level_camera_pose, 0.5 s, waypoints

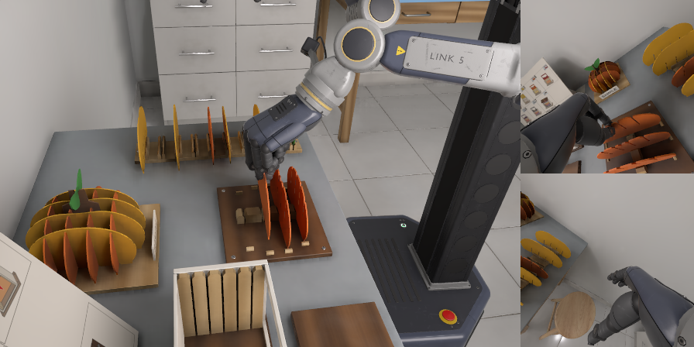R -59 287 1034, 0 100 0, -100 0 -8, 96, tips 15 -12 123, 21 106 124, 4 106 125, -13 107 122, -28 104 102. L 17 427 576, -6 100 -1, 96 6 28, 0, tips 16 -40 125, 17 -53 126, 7 -45 64, -10 -42 57, -22 -42 52. Base. Camera 539, 2 60 80, 100 -3 0
R485572509500600500400500492096t500500500i500500500m500500500r500500500l500500500 L504607394494600499596506528000t500500500i500500500m500500500r500500500l500500500 B500500500

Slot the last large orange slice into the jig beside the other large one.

L505608394493600497595507532000t502490497i500509497
